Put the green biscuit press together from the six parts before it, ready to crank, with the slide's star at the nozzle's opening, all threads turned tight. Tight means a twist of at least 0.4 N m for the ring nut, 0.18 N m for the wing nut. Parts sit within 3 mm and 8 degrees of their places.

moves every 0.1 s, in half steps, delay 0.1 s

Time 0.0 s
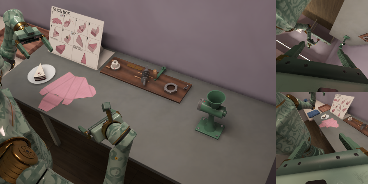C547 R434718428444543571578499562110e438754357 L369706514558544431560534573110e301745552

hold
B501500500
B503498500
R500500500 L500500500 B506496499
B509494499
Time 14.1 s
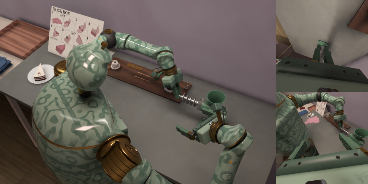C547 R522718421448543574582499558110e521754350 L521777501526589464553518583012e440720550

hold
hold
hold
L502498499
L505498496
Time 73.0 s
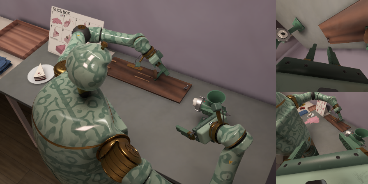C547 R522718421448543574582499558110e522754350 L508776546558578475484541590037e405717561

L477510536487470519500
L477510536487468519500
L476510535486468518500e498488501
L476510535486470518500e498488501
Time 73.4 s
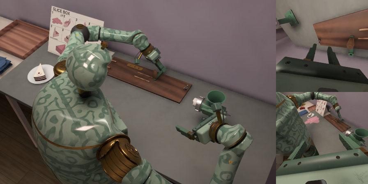C547 R522718421448543574582499558110e522754350 L503779554551583479458546578037e404716561

L476510535488470518500e500496500
L476512535488468518500
L474514536490466517500
L473516534490466517500
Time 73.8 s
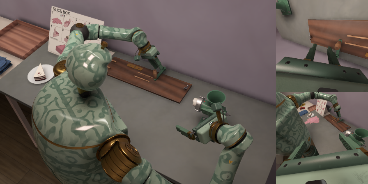C547 R521718421448543574582499558110e521754350 L498781562545588482435546560037e403715561

L475514533490468517500
L475514533490468517500
L475514533492466516500
L475514533492466516500
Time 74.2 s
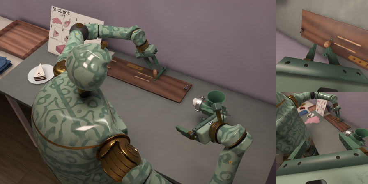C547 R522718421448543574582499558110e521754350 L492785569538591485417541538037e403715561

L475516533492466516500
L475516530493466515500
L475516530494464516500
L475518530494464516500
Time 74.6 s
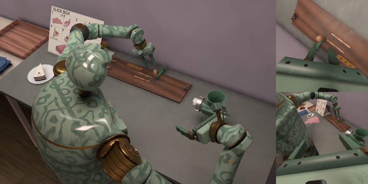C547 R522718421448543574582499558110e521754350 L487788577531594488406532512037e404715561

L475518528495466514500
L475518528495466514500
L475516528497464512500
L477516526498464514500
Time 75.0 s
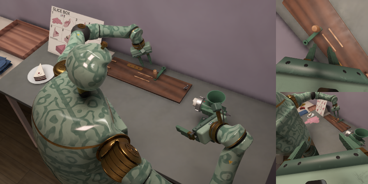C547 R522718421448543574582499558110e521754350 L482792583523597491403522486037e405716561

L476518525498464514500
L478518524497464512500
L478518524499464513500
L480516520499464513500e514498499
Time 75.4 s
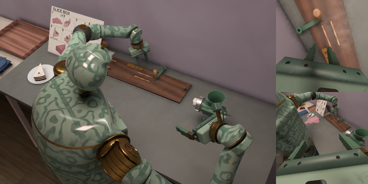C547 R522718421448543574582499558110e521754350 L477796588516599494410512459037e407717560

L481516518499462513500
L483516517501462512500
L483516517501464512500
L485514513501466509500
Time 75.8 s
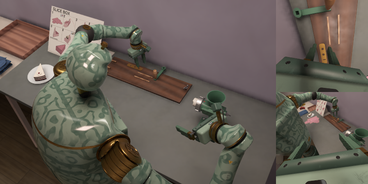C547 R522718421448543574582499558110e521754350 L473800592508600497424504435037e411718560

L492508506502480506500
L497502502
hold
L499500498500500500500
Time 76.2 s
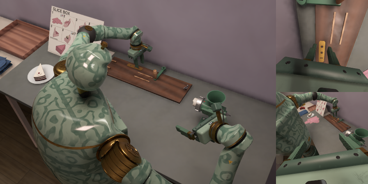C547 R522718421448543574582499558110e521754350 L471802594504600499433502426037e412718560

hold
hold
L495506506501486504500
L490514510502474506500
L490516507502478506500
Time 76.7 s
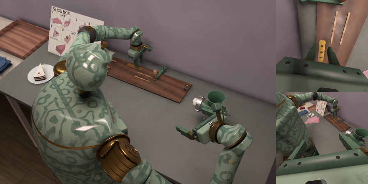C547 R522718421448543574582499558110e521754350 L470803595502600499440501420037e413719560

L494514505501486504500
hold
hold
hold
